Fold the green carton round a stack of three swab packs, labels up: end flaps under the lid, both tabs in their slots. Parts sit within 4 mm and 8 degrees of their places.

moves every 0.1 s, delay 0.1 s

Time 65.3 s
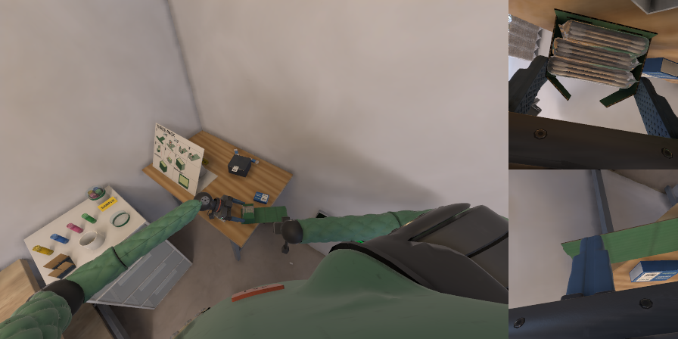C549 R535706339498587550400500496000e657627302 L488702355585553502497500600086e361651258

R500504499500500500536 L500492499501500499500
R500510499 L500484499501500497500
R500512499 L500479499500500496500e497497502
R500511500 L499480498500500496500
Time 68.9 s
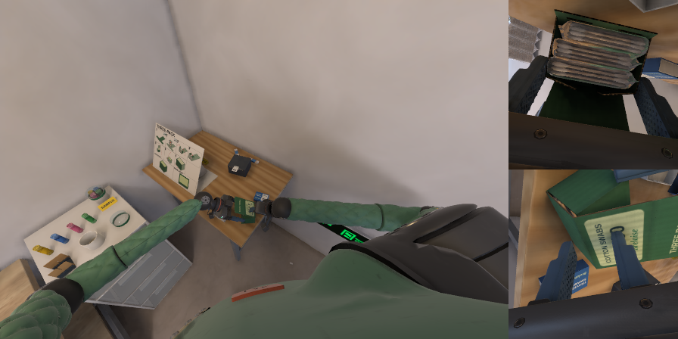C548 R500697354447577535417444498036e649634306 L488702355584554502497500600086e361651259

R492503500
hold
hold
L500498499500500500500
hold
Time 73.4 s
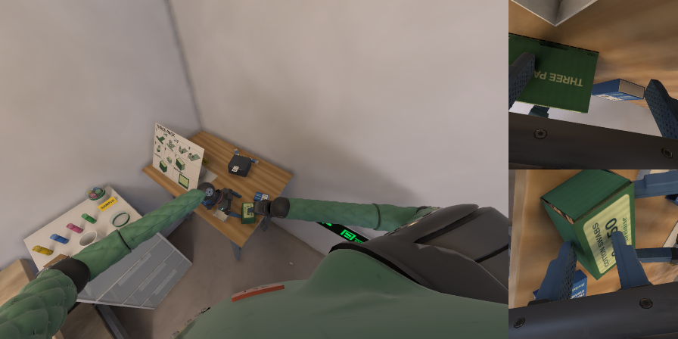C549 R498701354445577532418443497036e648636306 L482709366571571502497500600110e363646270

R499504498 L504504499
R499505498 L505501500
R499506498 L505500500
L505499499
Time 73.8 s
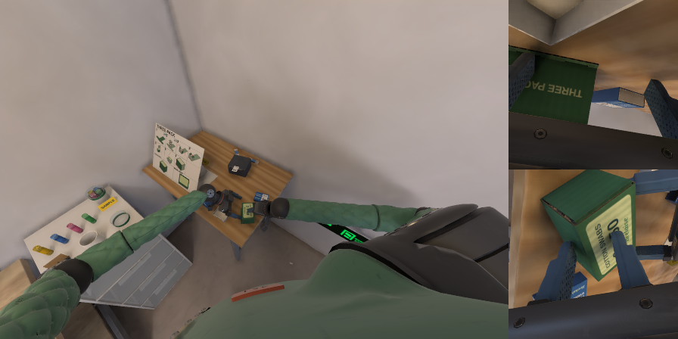C549 R498701355444576533419442497037e648636306 L483711366571571502497500600110e364646271

L505499499
hold
hold
R500504498 L503493498500502499500
R500502498 L502489496500507499500
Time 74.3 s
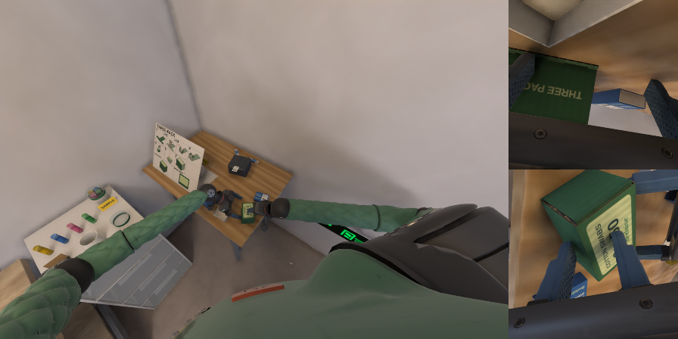C549 R498701355444576533419441497037e649636306 L483711366570571501498500600110e364646271

R500501498 L503490493500513499500e503493516
R501500498 L504492488500517500500
L503492483500514500500
L502493478
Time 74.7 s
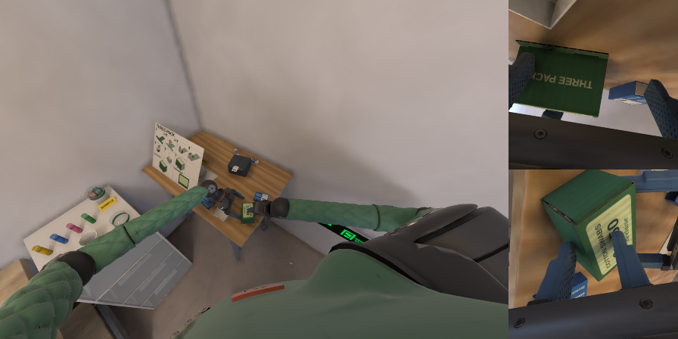C549 R498701354444576533419442497037e648636306 L485707362569571487519500598110e364643276

L503493478500499500500
R500500498 L504494482500494500500
L506496488500489500500
L507497494500486499500
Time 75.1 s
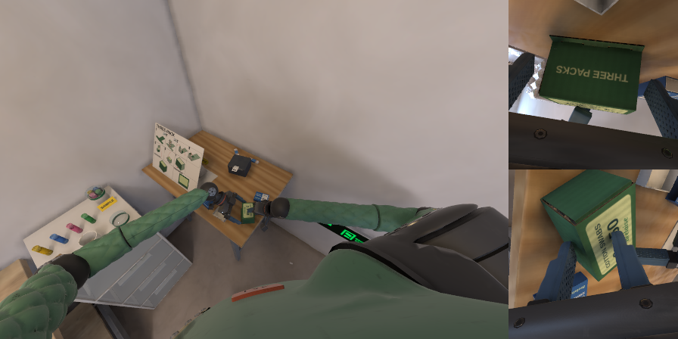C549 R498701354445577533418442497037e648636306 L486705354570571489516500599110e361644271

L506498497500486499500
L504499499500489500500
L502499499501494500500
L500499500501497500500
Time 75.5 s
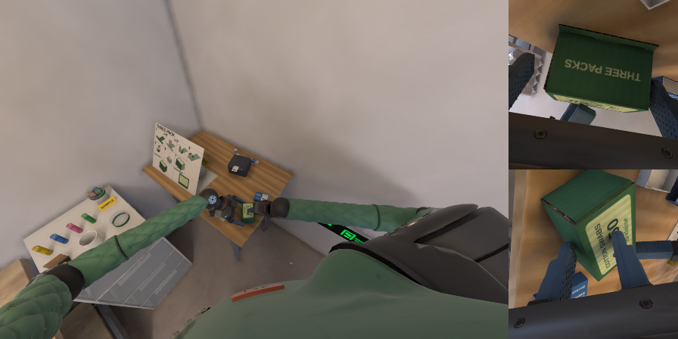C549 R498701354445577533418442497037e648636306 L489705354571571500499500600110e360646267

L499499499
hold
L499499498500500500479
hold
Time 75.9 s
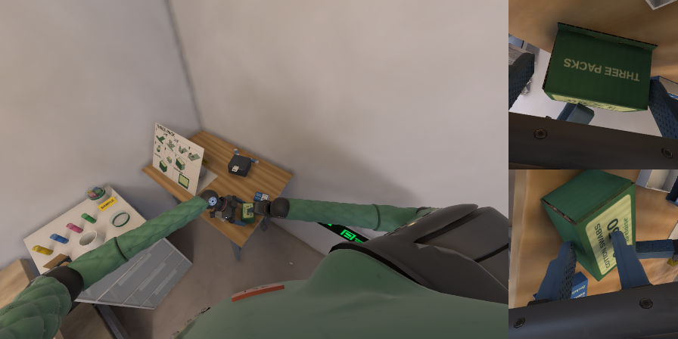C549 R498701354445577532418442497037e648636306 L489705354571571503496500600110e360646266

hold
L501498498
hold
L501498500
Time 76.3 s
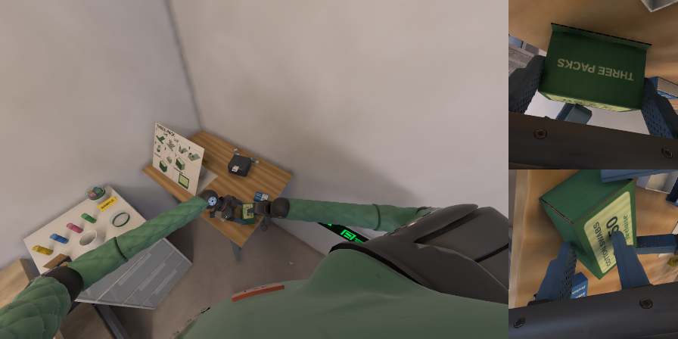C549 R498701354445577532418442497037e648636306 L488705354571571503496500600090e360646266

L501499501
hold
L500498500
hold
hold
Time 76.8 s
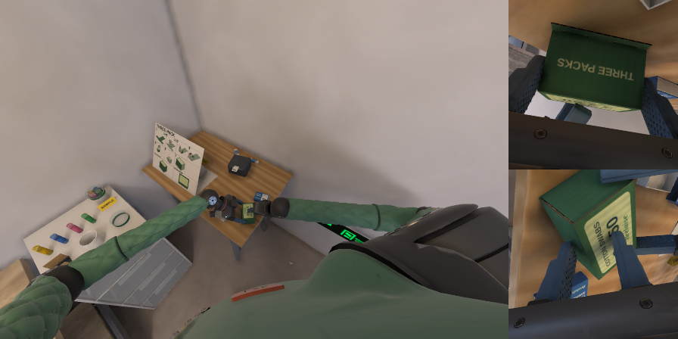C549 R498701354445577533418442497037e648636306 L488705355571571503496500600090e360646266

R502493499500500500523 L500498500500500500520
R504486499500500499500
R506479497500500497500
R506476494499500494500 L498498498
R509471490499499488500e498488520 L491494498
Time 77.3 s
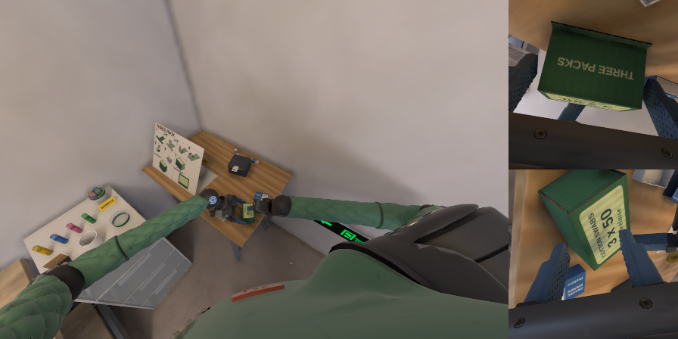C549 R499696354446578532417444497060e650633307 L489705355571571502496500600110e360646267

R512466488498498483500e494488526 L484489498
R516463490497498482500e494486526 L477483498500500501500
R519464493495498484500 L475478497500500503500
R517470497495498489500 L474469498500500507500
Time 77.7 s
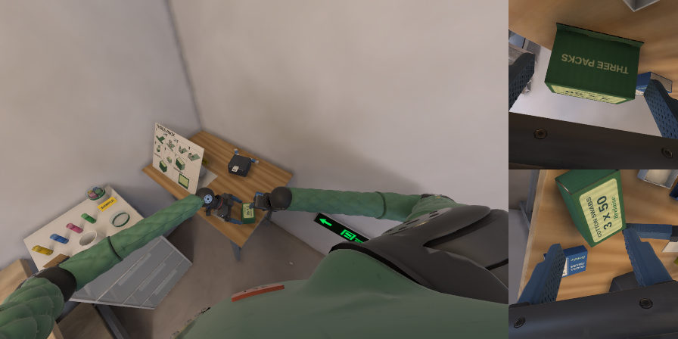C549 R505683350463588529408462497060e649628315 L483701354570571502496500600110e356643265

R513479500496498493500 L476462497500500510500e480471512
R508489500 L477457498500500513500
L478458498499501513500
L482466497499501511500
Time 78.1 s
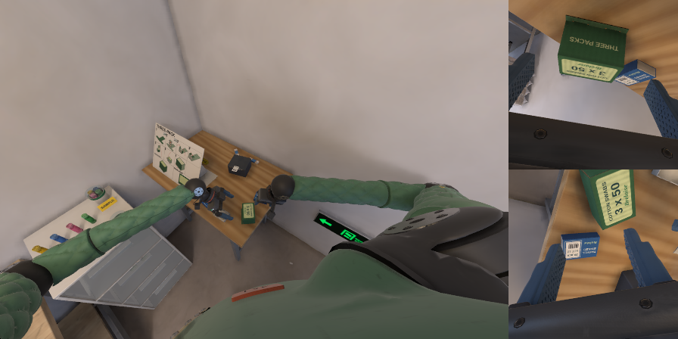C549 R511674350472593523404472496060e651621320 L472685354558581503496499600110e346628269

L486474498499500508500
L493487498
L498495499500500501500
hold
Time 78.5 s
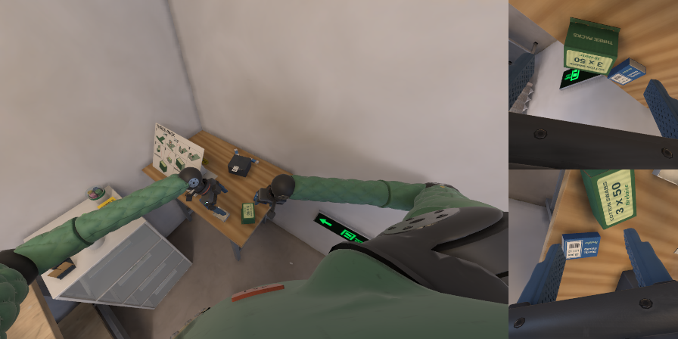C549 R511674350472593523404472496060e651622320 L467676354550586502496500600110e343624271

L500499499
hold
hold
hold
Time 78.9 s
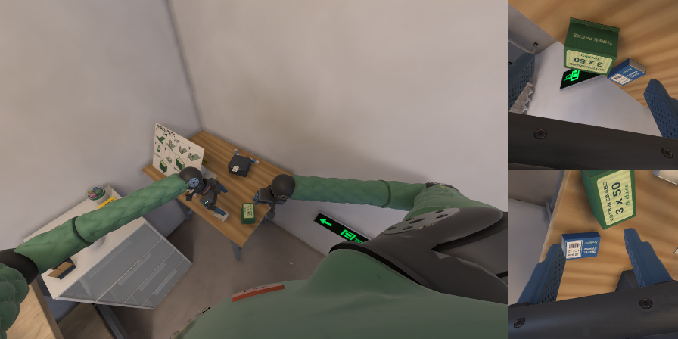C549 R511674350472593523404472496060e651622320 L467677354550587502496500600110e343624271

hold
hold
hold
hold
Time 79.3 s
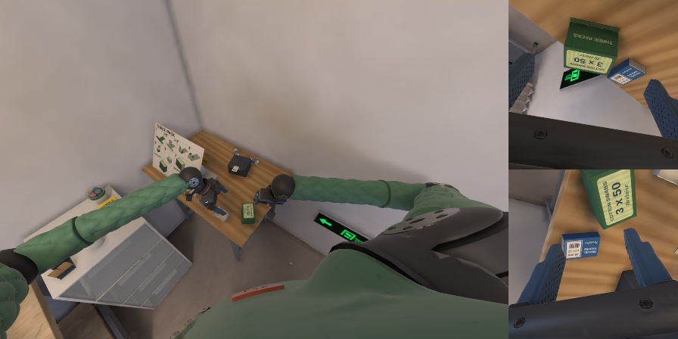C549 R511674350472593523404472496060e651622320 L467677354550587502496500600110e343624271

done
